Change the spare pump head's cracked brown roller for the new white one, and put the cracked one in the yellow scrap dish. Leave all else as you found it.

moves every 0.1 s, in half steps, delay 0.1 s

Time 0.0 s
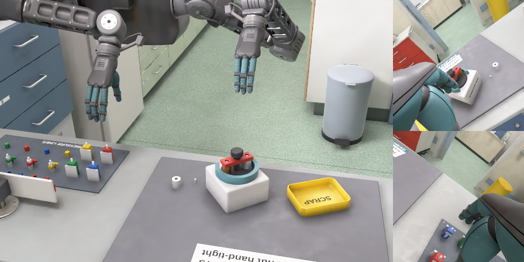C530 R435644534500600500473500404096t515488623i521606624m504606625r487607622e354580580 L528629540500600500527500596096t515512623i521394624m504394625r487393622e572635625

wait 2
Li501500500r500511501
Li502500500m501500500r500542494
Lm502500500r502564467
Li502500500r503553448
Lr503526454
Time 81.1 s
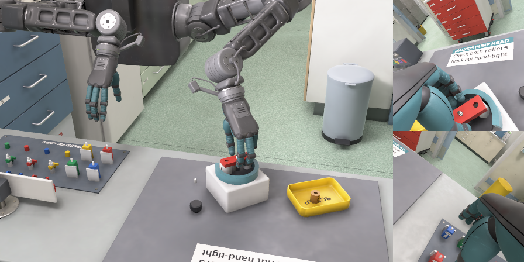C530 R435644534500600500473500404096t515488623i521606624m504606625r487607622e354590582 L519655486498600503459497591036t514479624i524428625m506428625r490458562e563581578

L500490500r500501504
L500476500
L496466497
L491464495
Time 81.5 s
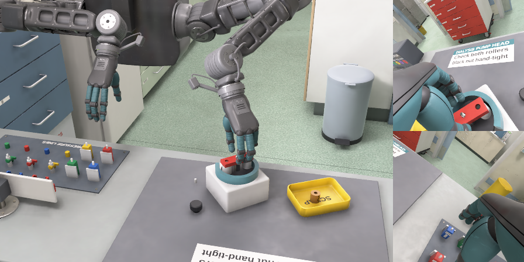C530 R435644534500600500473500404096t515488623i521606624m504606625r487607622e354590582 L519651486498600502458497591036t514479624i524428625m506428625r490459566e563580579

L472472484500504500500t501501500i500498500m500499500
L449486471498506500500
L429510460498508500500
L415532454496510497500m500499500
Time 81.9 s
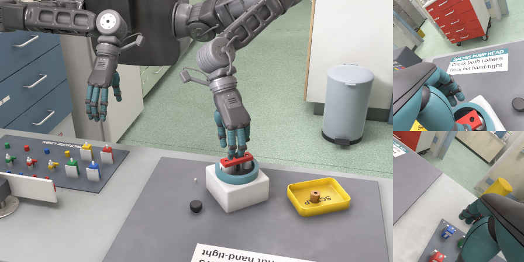C530 R436644534500600500473500404096t515488623i521606624m504606625r487607622e354590582 L512648482499600502461498592038t515480624i524427625m506427625r490459566e558577576

L415552456496510497500
L426564462496508499500
L447568473498506500500
L468562482498504500500
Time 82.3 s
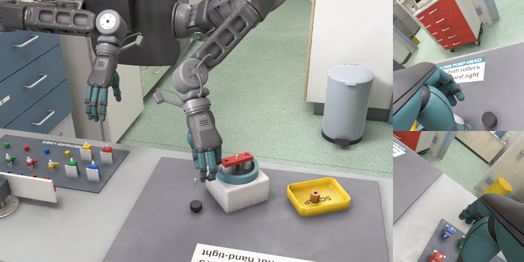C530 R435644534500600500473500404096t515488623i521606624m504606625r487607622e354590582 L495660473500600500467500595039t515480624i524426625m506426625r490459566e541576561

L483552490
L495538495
L498522500
hold
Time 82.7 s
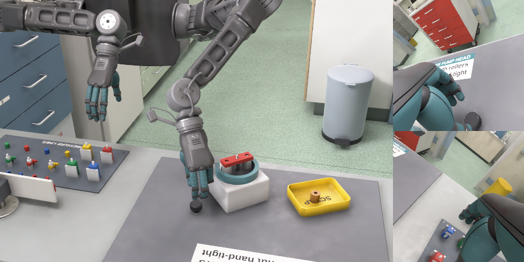C530 R435644534500600500473500404096t515488623i521606624m504606625r487607622e354590582 L492668471500600500468500595039t515480624i524426625m506426625r490459566e538579557

L500502500
hold
hold
L500514500
L500528500
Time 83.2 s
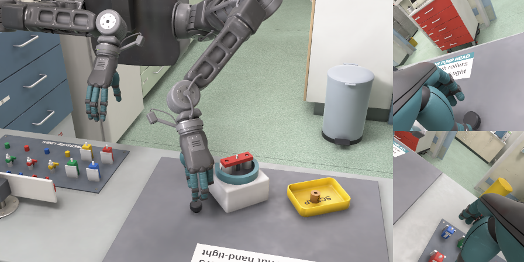C530 R435644534500600500473500404096t515488623i521606624m504606625r487607622e354590582 L492669471500600500468500595039t515480624i524426625m506426625r490459566e538579557

L502540500
L500538500
L500534500
L500522500t500495500i500505500m500505500
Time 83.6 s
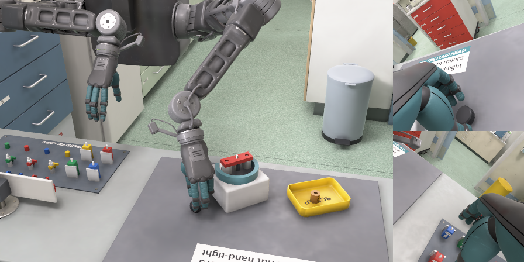C530 R435644534500600500473500404096t515488623i521606624m504606625r487607622e354590582 L492677471500600500468500595039t515480624i524426625m506426625r490459566e536582555

L500514500i500510500
Li500504500m500505500
L500502498t500496500i500505500m500505500
Lt500497500m500505500
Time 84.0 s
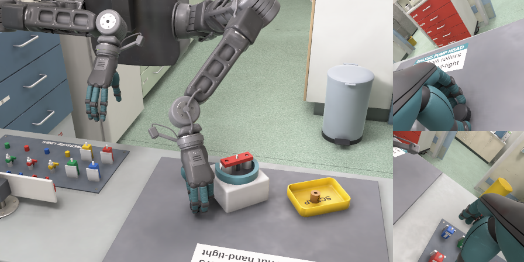C530 R435644534500600500473500404096t515488623i521606624m504606625r487607622e354590582 L492679471500600500468500595028t515475624i524433625m506431625r490459566e536583554

L500500500t500496500
Lt500492498i499503499m500504498r500500499
L500498502t502473490i498512496m500512494r500500497
L500486500t504459481i497520493m499519491
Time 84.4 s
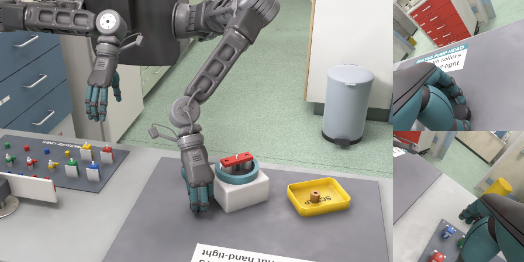C530 R435644534500600500473500404096t515488623i521606624m504606625r487607622e354590582 L492679471500600500468500595024t516473624i524435625m506434625r490459566e536583554

L500472500t504464484i497518494m499518492r500500497
L500454500i497519493m499519492r500500497
L502442500500498500500t503469487i497518494m500517493
L507426505500484500500t502474490i498514495m500514494r500500497
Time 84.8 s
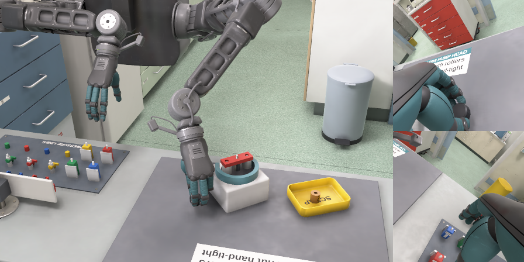C530 R435644534500600500473500404096t515488623i521606624m504606625r487607622e354590582 L492672471500600499468500595021t516471624i523435625m506434625r490459562e537581556

L515420510500468500500t501478492i499512496m500512495r500499497
L524422515500450500500t501482494i499510497m500510496e506482513
L532432518500436500500t501484496i499509498m500509497r500499497e499488506
L538446519500426500500t500486496i498508498m500508497e488490498
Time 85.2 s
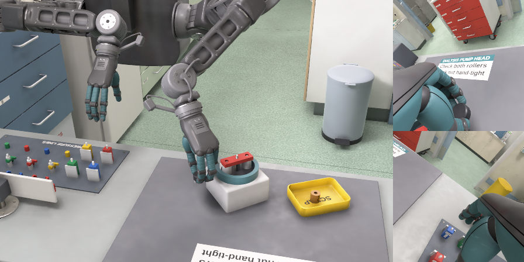C530 R435644534500600500473500404096t515488623i521606624m504606625r487607622e354590582 L497655474500600499439500580022t516472624i524435625m506434625r490458558e539575560

L536458521500422498500t500486496i499507498r500499498e483500490
L538468521500422498500t500487496i499506498m500507498e483506488
L538476521500422500500t501485496i499507498m500508498r500499499
L538480521500422500500t501481494i498509497m500510496
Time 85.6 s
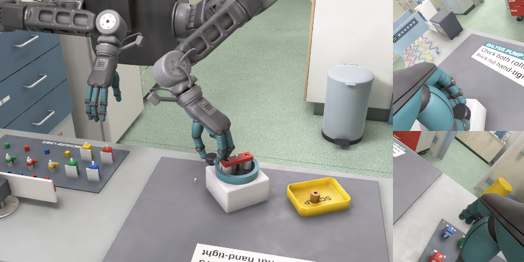C530 R435644534500600500473500404096t515488623i521606624m504606625r487607622e354590582 L504649478500600499410500543023t515472624i524436625m506434625r490457556e537575559

L538484521502422500500t502477492i498511496m499512495
L538488521502422498500
L538492521500424500500t502476492
L534498519500430500500t502474491i498512496m500513495
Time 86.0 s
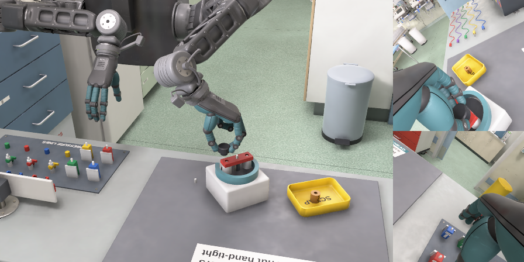C530 R435644534500600500473500404096t515488623i521606624m504606625r487607622e354590582 L511645482500600499401500489022t515472624i524436625m506435625r490457556e532575556

L532500516500438500500i498513496
L524502513500448498500
L521506511500460498500t502476491i499512496m500512495
L513508508500472500500t502477493i499511497
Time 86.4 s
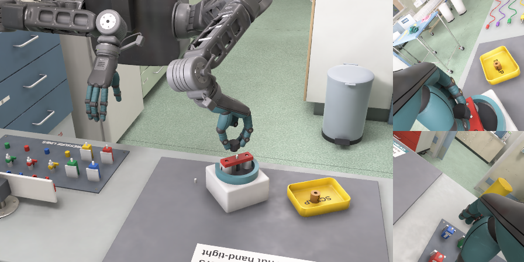C530 R435644534500600500473500404096t515488623i521606624m504606625r487607622e354590582 L517646486500600499414500449022t515472624i523436625m506435625r490457556e531578554

L509510505500482500500t502479493i499510497m500511496
Lt502480494
Lt501481495i498509498m500510497
L500500500t501483495i498508498m499509497
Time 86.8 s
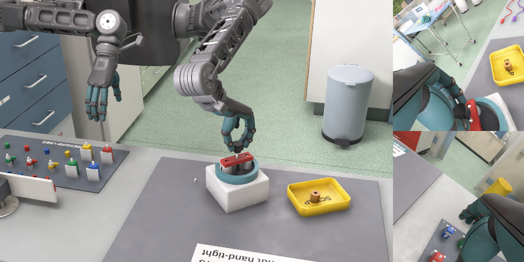C530 R435644534500600500473500404096t515488623i521606624m504606625r487607622e354590582 L519647487501600499420500440022t515472624i524436625m506434625r490457556e531580553

Lt501484496i498507498m499508497
Lt501488496i499506498m500507497
L501506496t501489497i499505498m500506497
L499510494t501488497m500506498
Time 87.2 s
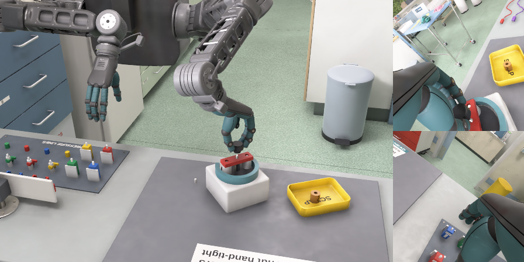C530 R435644534500600500473500404096t515488623i521606624m504606625r487607622e354590582 L519648486500600499420500440023t515473624i524436625m506435625r490457556e531580553

L499514496t501483495i499508498m500508497
L498512500t502474491i498512496m500512495
L500512500t502471489i498514495m500514494
L502510500i498514496
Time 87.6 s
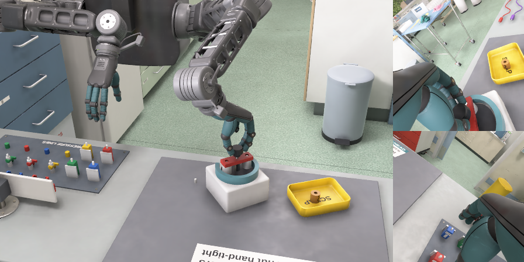C530 R435644534500600500473500404096t515488623i521606624m504606625r487607622e354590582 L519650486500600499420500441022t515472624i524436625m506434625r490457556e530581552

L500506500t502473490
L500502500t503474491i498513496m499514495
Lt502476492i498512496m499513495
Lt502480494i498510497m499511497
L500502500500508502500t502484496i499507498m500508497
L500504500500548502500t501486497m500507498
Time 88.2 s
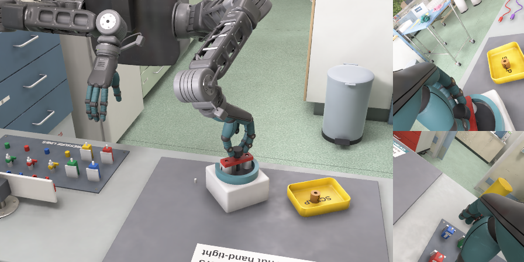C530 R435644534500600500473500404096t515488623i521606624m504606625r487607622e354590582 L519651486501600499419500441022t515472624i524436625m506435625r490457556e531581553

L502504500500594500500t501488497i499505499m500506498
L502504500500620498500t501489497
L502504500502626498500
L502504500502628500500t501487496
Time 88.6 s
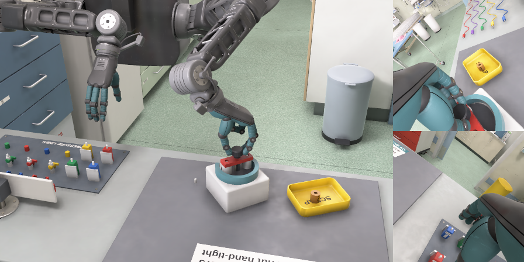C530 R435644534500600500473500404096t515488623i521606624m504606625r487607622e354590582 L519650486500600499401500489023t515473624i524436625m506435625r490457556e538576559

L502506500502628500500t501482495i499507498m500507498
L500506502500628500500t501478493i499508497m500508497
L500506502500626500500t501475493i499509497m500509497
L500506502500618500500t501475492e587572572
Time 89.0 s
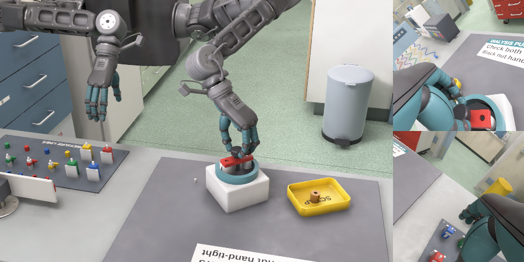C530 R435644534500600500473500404096t515488623i521606624m504606625r487607622e354590582 L519650486500600500429500570022t516474624i524437625m506436625r490457556e557579573

L500506500500606500500t501474492i498510497m500510496
L500506500500598500500t500477493i498509497m500509496
L500506500500590502500t500479494i498508498m500508497
L500506500500586502500t499481495m500507498
